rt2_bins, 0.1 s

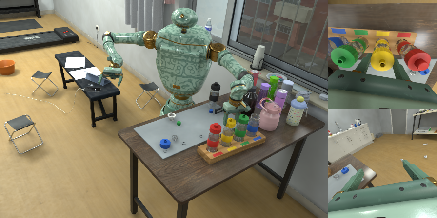R 558 -311 976, 92 25 -30, 26 -97 -1, 110. L 588 453 941, -1 -2 -100, 68 -73 1, 59. Base. Camera 1961 555 1840, -79 -28 -54, -37 93 6

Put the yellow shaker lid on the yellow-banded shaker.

0 128 128 128 128 128 128 0 128 128 126 128 128 128 142 128 128 128
